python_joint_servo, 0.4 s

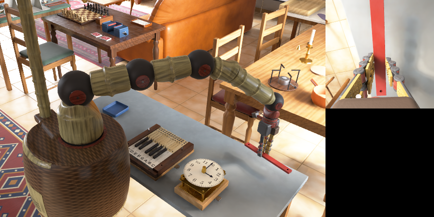R joints 24 82 -7 51 0 53 67, 777 -334 66, 1 0 -100, -100 3 -1, 25. Torso joints 342. Base. Camera -385 -969 1095, 54 64 -54, 77 -64 2
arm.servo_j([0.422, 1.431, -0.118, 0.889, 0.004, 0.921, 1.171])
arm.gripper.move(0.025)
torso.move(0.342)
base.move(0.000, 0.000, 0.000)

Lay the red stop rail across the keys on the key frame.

arm.servo_j([0.360, 1.128, -0.012, 1.288, -0.001, 0.724, 1.223])
arm.gripper.move(0.001)
